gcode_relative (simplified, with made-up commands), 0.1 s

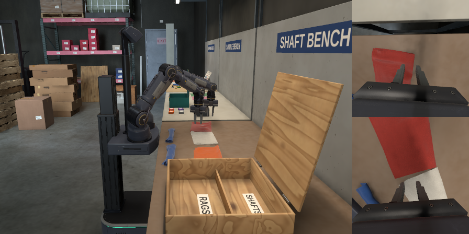R 460 67 875, -1 0 -100, 95 -32 -1, 30. L 575 300 877, -4 0 -100, 99 -9 -4, 29. Base. Camera 296 -1852 1374, 0 97 -23, 100 0 -1

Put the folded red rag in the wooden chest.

T1 G91 G1 X11.2 Y4.3 Z0.8 A0.1 B0.1 C1.8 S30.4
T2 G91 G1 X0.0 Y0.1 Z-1.7
